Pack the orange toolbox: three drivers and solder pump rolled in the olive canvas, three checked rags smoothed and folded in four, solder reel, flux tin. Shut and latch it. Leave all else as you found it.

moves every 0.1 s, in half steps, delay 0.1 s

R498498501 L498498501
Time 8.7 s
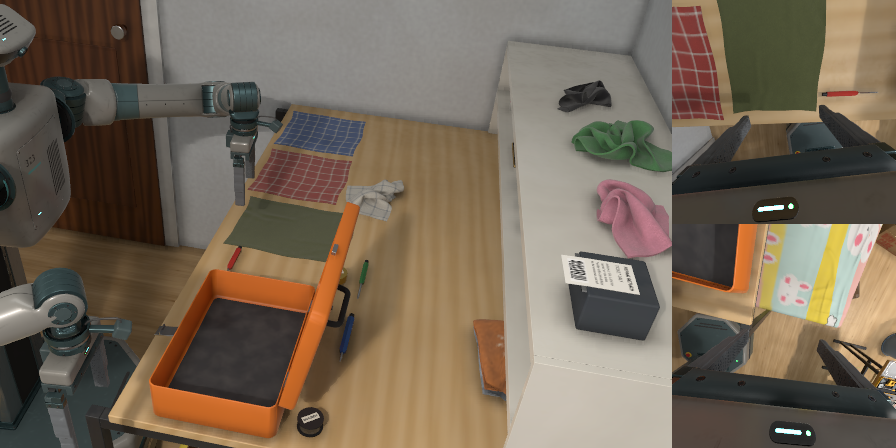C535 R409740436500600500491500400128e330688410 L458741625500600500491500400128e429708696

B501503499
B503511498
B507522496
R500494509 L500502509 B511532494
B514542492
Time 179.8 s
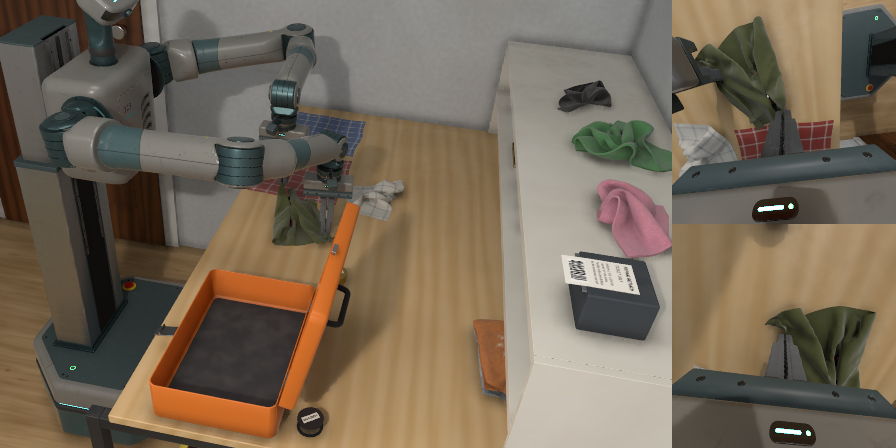C535 R513769620500600500400500507003e461679556 L481749651500600500402500519003e486677735

R501492486500504500500 L488508502
R502492487 L486508503
R502494487 L486508503
R502494487500502500500 L488506502
R501494486 L488506502502502499500
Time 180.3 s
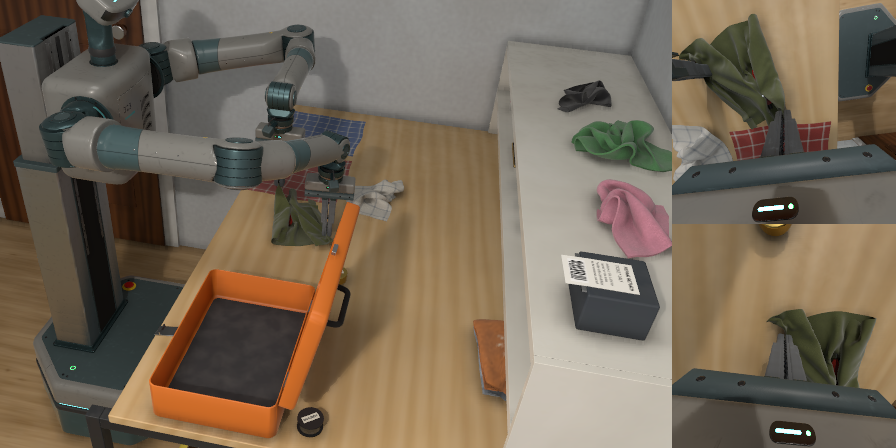C535 R514768617500600500400500509003e461679555 L479751652500600500402500519003e486678736

R501494486500504500500 L488506502
R501494486 L485508501
R502494487 L487508500
R502494487499502498500 L488506502
R502494487 L488506502
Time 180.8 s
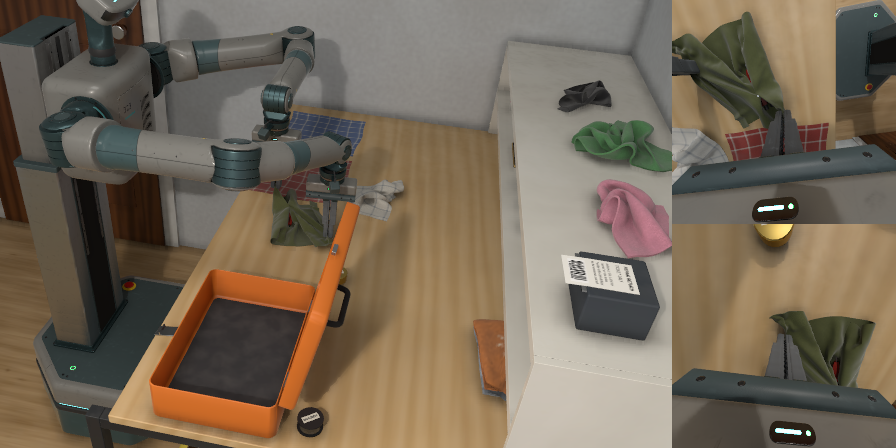C535 R515767615500600500401500511003e460679553 L476753652501600500402501520003e486679735

R501494486500504500500 L486506503
R501496486 L486508503
R503496485500504500500 L488508502
R502498487 L488508504
R502496487 L488508504
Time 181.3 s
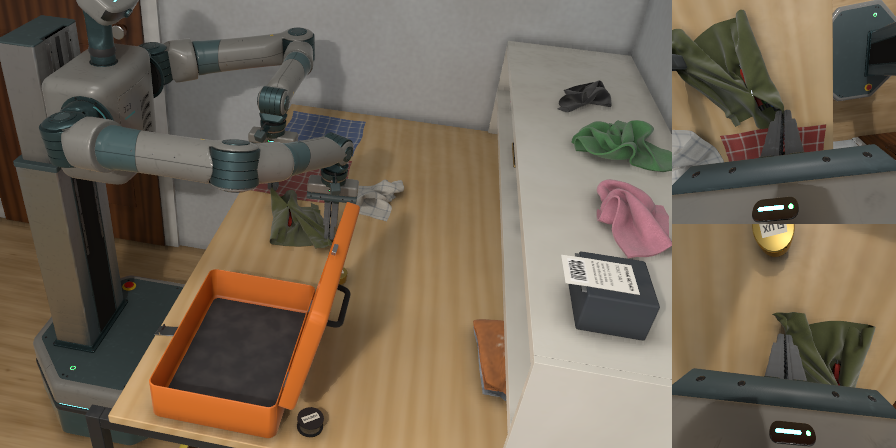C535 R516767612500600500401500513003e459678551 L474755652501600500402501520004e486680736

R501498486500502500500 L488508504
R501498486 L488508502
R503500485500504500500 L488508502
R498498501500500500500 L499496498
R497498506499500498500
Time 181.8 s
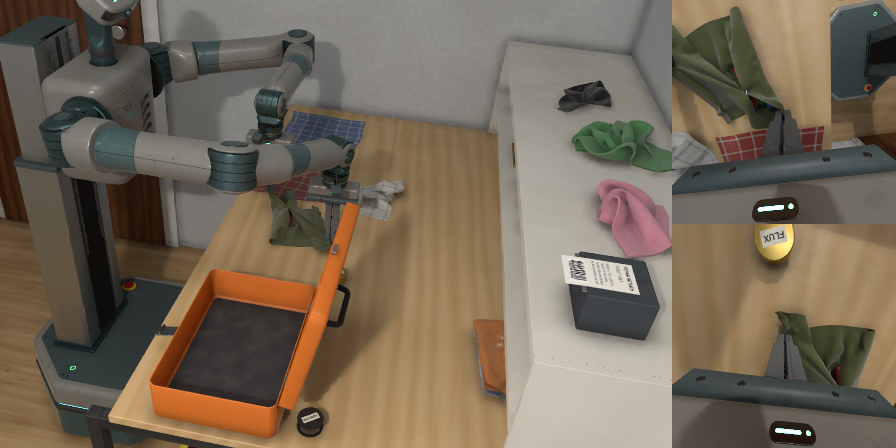C535 R516767610499600501401499514003e459679550 L473757653501600500402501520004e486681736

hold
L498496501
hold
R499498498
hold
R499500498 L501500502
L505504504501500502500
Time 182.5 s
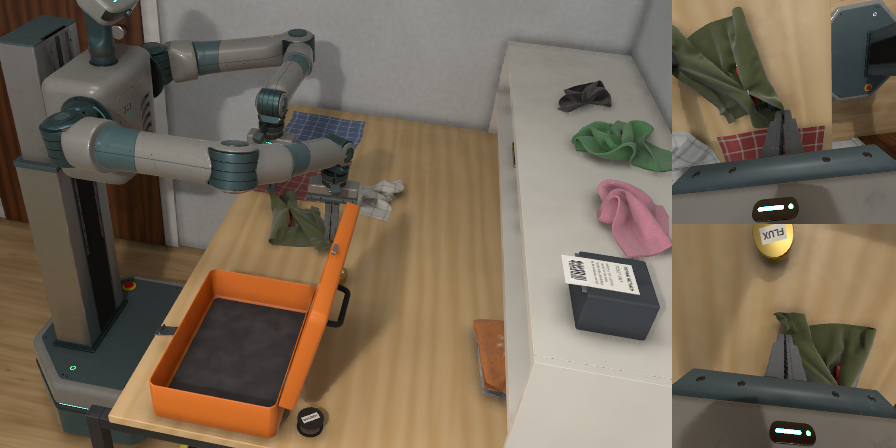C535 R516767611500600500401500514003e459678551 L474756653501600500402501520004e486681736

R497504499 L510508506
R498504501 L513510507
R498506501 L514512506
R498504501 L514512506498498501500
R496504500 L512510505
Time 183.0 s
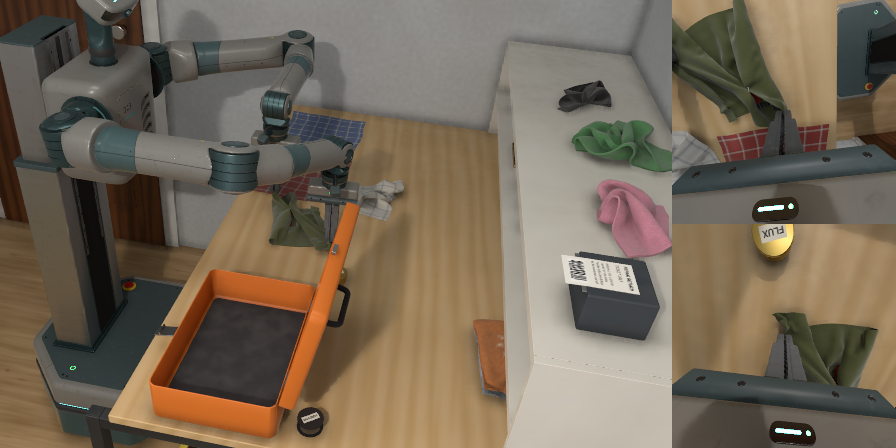C535 R516768611500600500401500514003e459679551 L477759654500600501402499520003e486683738

L509508504
hold
L501500502
hold
hold
hold
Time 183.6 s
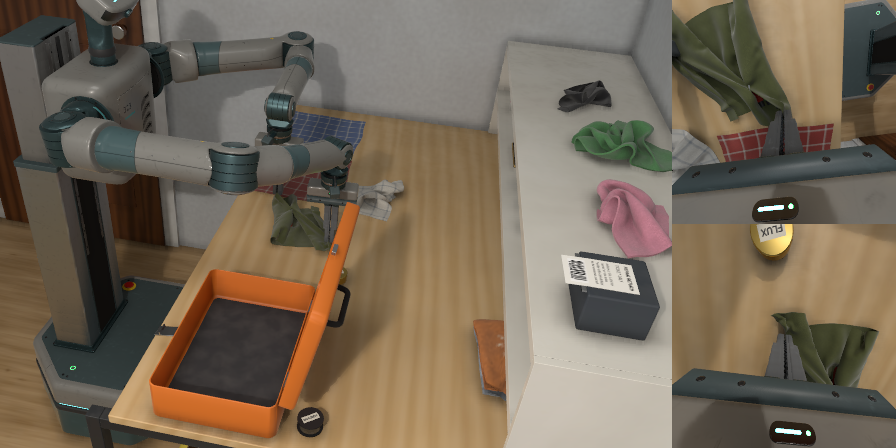C535 R516768611500600500401500514003e459679551 L478760655499600500402499519003e485684739

R499496498500500500530
R499494498
R497490499
R495484498
R490478494
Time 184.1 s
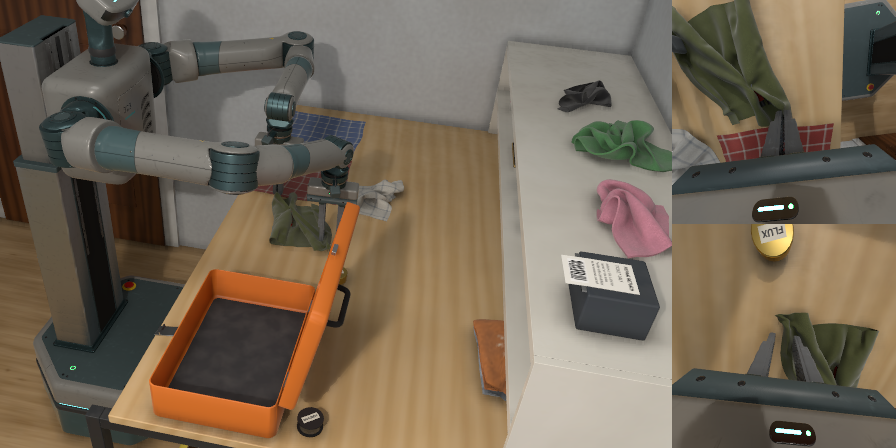C535 R516767611500600500401500514033e459679550 L478760655499600500402499519003e485684739

R486474487500502500500
R475470475
R467464463500504500500
R458460455500504500500
R453460450500506500500
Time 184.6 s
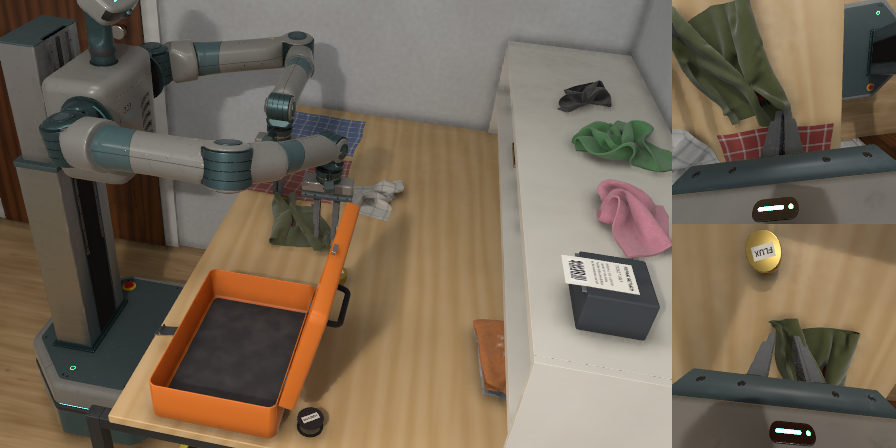C535 R511761605500600500401500516033e455674543 L478760655499600500402499519003e485684739

R450460450
R448462451500506500500
R443466453
R440472455
R433482459499502503500e460480451
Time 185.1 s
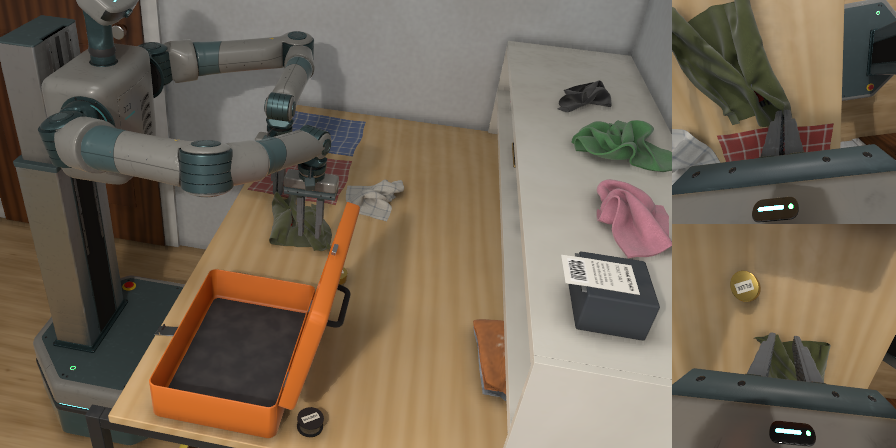C535 R499753595501600500402501519033e446669530 L478760655499600500402499519003e485684739

R430490463e461486453
R429496470
R434498474
R449498482
R466498487
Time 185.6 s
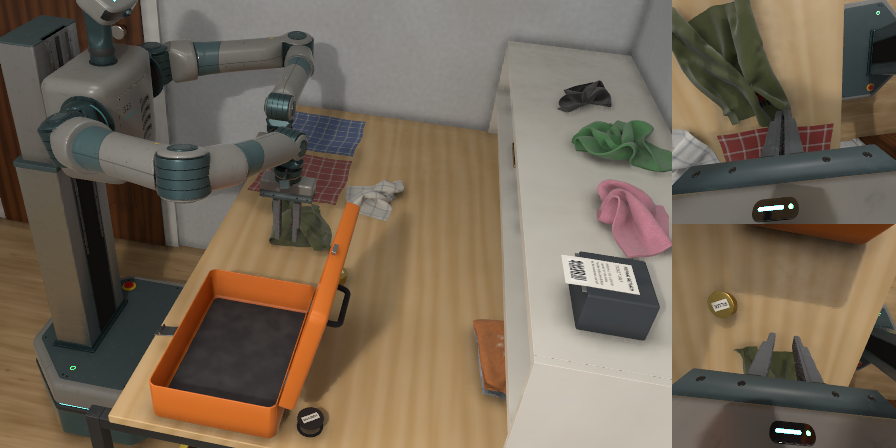C535 R485752588500600500402500520033e438666520 L478760655499600500402499519003e485684739

R481498494
hold
hold
hold
hold
hold
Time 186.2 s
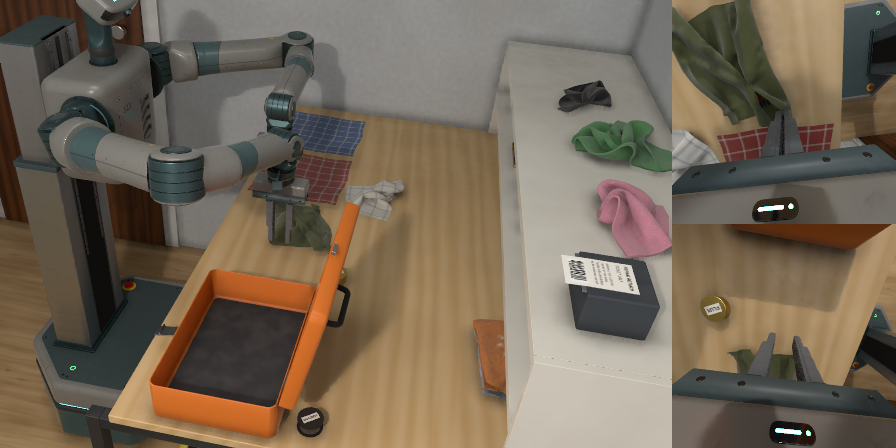C535 R483752587500600500402500520033e437666519 L478760655499600500402499519003e485684739

hold
hold
hold
hold
hold
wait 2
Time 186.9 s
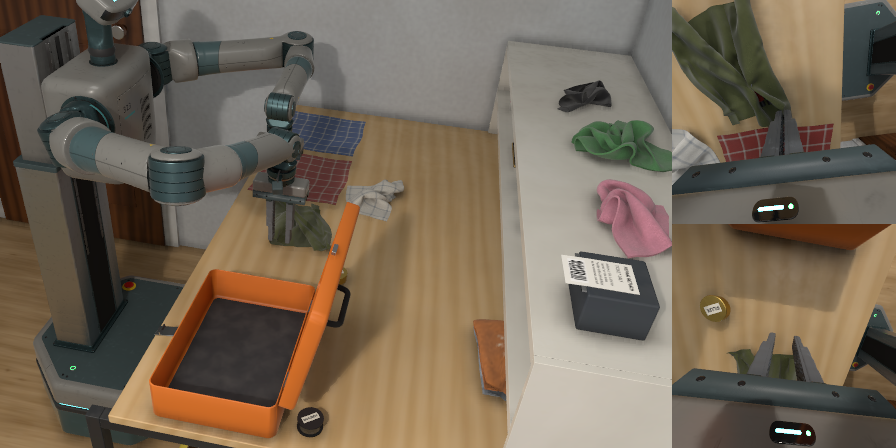C535 R483752587500600500402500520033e437666519 L478760655499600500402499519003e485684739

hold
hold
hold
hold
hold
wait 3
